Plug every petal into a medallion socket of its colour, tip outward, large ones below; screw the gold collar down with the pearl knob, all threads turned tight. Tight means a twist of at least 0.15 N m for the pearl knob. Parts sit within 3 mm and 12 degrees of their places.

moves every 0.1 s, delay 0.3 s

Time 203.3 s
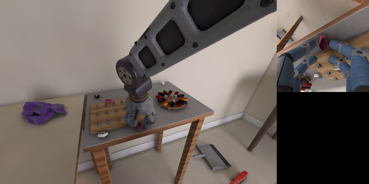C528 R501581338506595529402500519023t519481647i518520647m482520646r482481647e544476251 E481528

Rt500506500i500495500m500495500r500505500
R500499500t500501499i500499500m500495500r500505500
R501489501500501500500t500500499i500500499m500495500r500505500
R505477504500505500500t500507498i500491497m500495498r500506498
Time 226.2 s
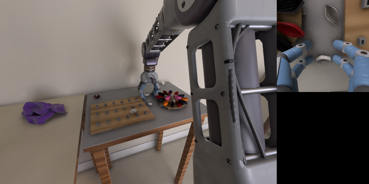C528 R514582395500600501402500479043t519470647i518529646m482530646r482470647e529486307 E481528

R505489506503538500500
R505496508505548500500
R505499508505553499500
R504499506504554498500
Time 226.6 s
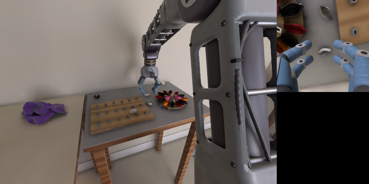C528 R516574397501600503401500513043t519470647i518530646m482530646r482470647e530485305 E481528

R503500505504554497500
R501501504503552496500
R500502504502541497500
R500503503501528498500
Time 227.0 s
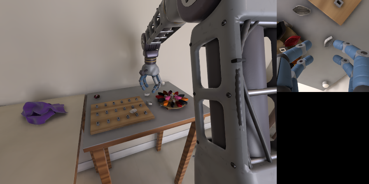C528 R518574400509599506439500579043t519470647i518530646m482530646r482470647e529485306 E481528

R500502501501514499500
R500501500
hold
R500500500500500500500
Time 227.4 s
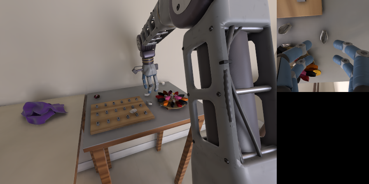C528 R518574401515599503479500598043t519470647i518530646m482530646r482470647e527487310 E481528

R500500500
R500501500t500502500i500499500m500499500r500502500
R500505500500499500500t500506500i500495500m500496500r500505500
R500511500
R500514500500499500500t500506500i500495500m500496500r500505500
R500514500500499500500i500495500m500496500r500505500
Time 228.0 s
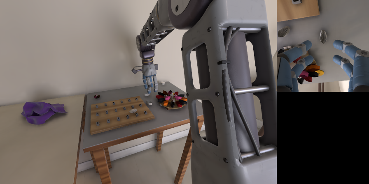C528 R518575401515599503479500598040t519472647i518528646m482529646r482472647e527487310 E481528

R500511500m500496500
R500508500m500496500
R500504500t500504499i500496499m500496499r500504499
Rt500501500i500499500m500498500r500501500
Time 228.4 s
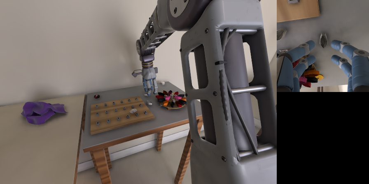C528 R518580401515599503478500598029t519478647i518523646m482525646r482477647e527488311 E481528

hold
Rm500500501
Rt500502500i500499500r500501500
Rt500505500i500496500m500496500r500505500
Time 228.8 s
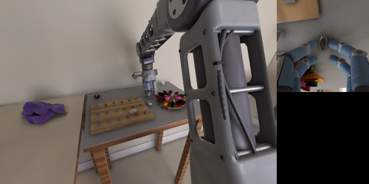C528 R518582401515599503478500598024t519480647i518520646m482522647r482479646e526488311 E481528

Rm500495500
Rt500505500i500496500m500495500r500505500
Rt500505500i500496500m500495500r500505500
Rt500505500i500496500m500495500r500505500
R500498500t499500500i500501500m500495500r500505500
R501489499500499500500m500495500
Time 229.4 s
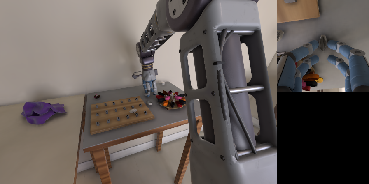C528 R518582401515599503478500598016t519485647i518517646m482517647r482484646e526488311 E481528

R506476498500498500500t500510496i500486495m500489495r500511495
R523461493500494500500t500519491i500474488m500478488r500521488
R542453487499489500500t500525487i500466482m500473482r500528482
R557459481499485500500t500523488i500468483m500477486r500523486
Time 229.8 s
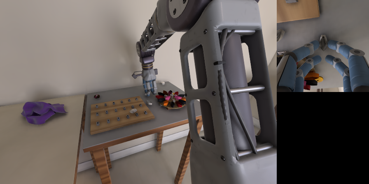C528 R519577400515599504476500597014t518487647i518517646m482509646r482491646e527487309 E481528

R564477479499483500500t500522489m500478487r500522487
R560501480500483500500
R549521483500486499500t500521489m500479488
R529527490500492499500
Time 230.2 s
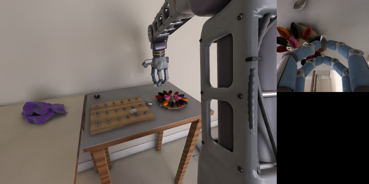C528 R537562394513599505460500592011t518489646i518516646m482505643r482495643e536481297 E481528

R512522496500497499500
R502513499
R500504500
hold
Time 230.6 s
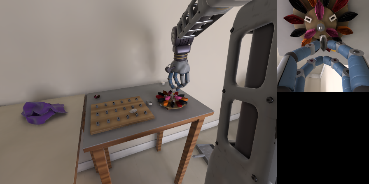C528 R554570388512599508445500584011t518489646i518516646m482506643r482495643e539480293 E481528

hold
R500502500
R501504500
R502504501500501500500
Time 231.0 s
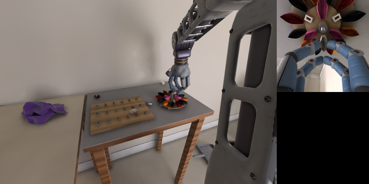C528 R555571388513599508445500584011t518489646i518516646m482506643r482495643e539480293 E481528

R502504501
R501505501
R500506500
R499504500
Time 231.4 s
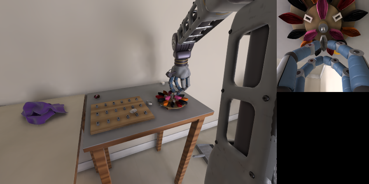C528 R555573388513599508446500584011t518489646i518516646m482506643r482495643e540480294 E481528

R500503500
hold
hold
hold
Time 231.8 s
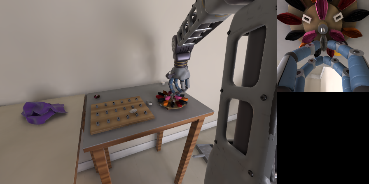C528 R555575388513599508446500584011t518489646i518516646m482506643r482495643e540480295 E481528

Rt500511496i500483494m500489495r500511495
Rt500501500i500499500m500499500r500501500
Rt500499500i500501500m500501500r500499500
hold
Rt500499499i500500499m500500499r500500499
Ri500500499m500500499r500499499
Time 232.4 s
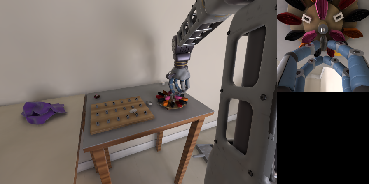C528 R555575388513599508446500584014t518487647i518517647m482507644r482494644e540480295 E481528

Rt500496500i500503500m500503500r500497500
R499499500t500496500i500504500
R499491499i500503500m500504501r500496501
R498482498499498501500i500501500m500505502r500494502
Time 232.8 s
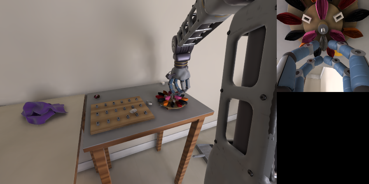C528 R555575388513599508446500584019t518485646i518519646m482509643r482492643e540480295 E481528

R490478493497492504500i500499500m500506502r500494502
R480479487495484507500i500498500m500505502r500494502
R469486479490475510500t500499500i500497500m500504501
R461493474486468512500m500503501r500497501
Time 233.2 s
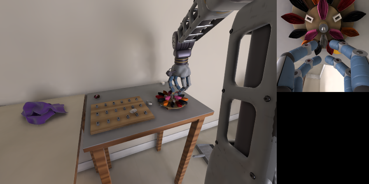C528 R552568386508599506439501580022t518482646i518521646m482514645r482486645e539480292 E481528

R455497473483465512500r500498501
R454498473481464510500
R453499475480464507500
R452499476479464505500
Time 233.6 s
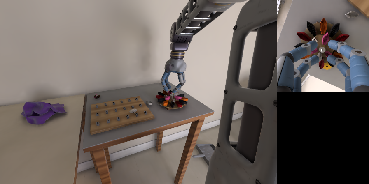C528 R537564376494599489413500549021t518481646i518518646m482518646r482483646e538479291 E481528

R451500476478464502500
R450502476478465499500
R450510477479465496500
R452519479481467495500
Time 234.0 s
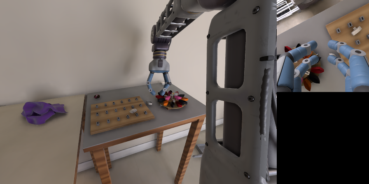C528 R517563365501591458400500498021t518481646i518518646m482518646r482482647e531483301 E481528

R462521484485475495500
R475516489491484496500
R488509495496492498500
hold
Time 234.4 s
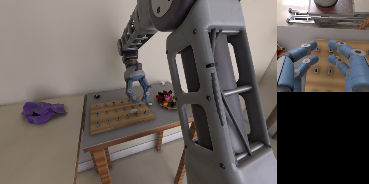C528 R497570356532575442413499451021t518481646i518518646m482518646r482482647e515490311 E481528

hold
hold
R500502500t500498500i500503500m500503500r500497500
R499505500500500500500t500494500i500506500m500506500r500494500
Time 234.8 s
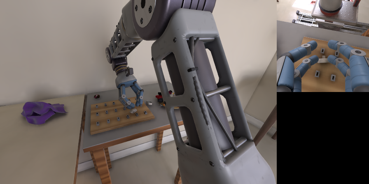C528 R495571355536573442415499447021t518481646i518518646m482518646r482482647e512491312 E481528

R499507500t500491500i500509500m500509500r500491500
R499508500t500491500i500510500m500510500r500490500
R500510500499499500500
R500513500
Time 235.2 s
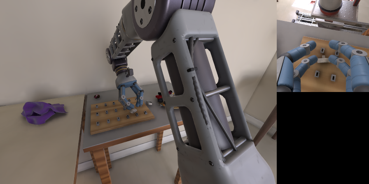C528 R495573355536573442415499447031t518476646i518523646m482523646r482477647e511492313 E481528

R500512500
R499508501
hold
R500502500
